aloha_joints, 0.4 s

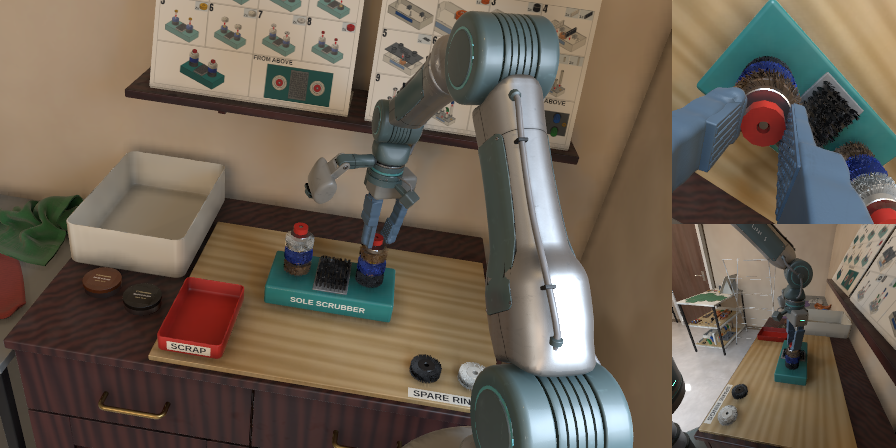R joints -12 40 91 4 49 -13, 618 141 173, -1 5 -100, -38 92 5, 27. Torso joints 329. Camera -409 270 855, 84 -5 -54, 1 -99 11
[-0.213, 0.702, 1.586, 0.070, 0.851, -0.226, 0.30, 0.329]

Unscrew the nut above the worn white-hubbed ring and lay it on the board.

[-0.217, 0.704, 1.579, 0.023, 0.896, -1.092, 0.00, 0.329]
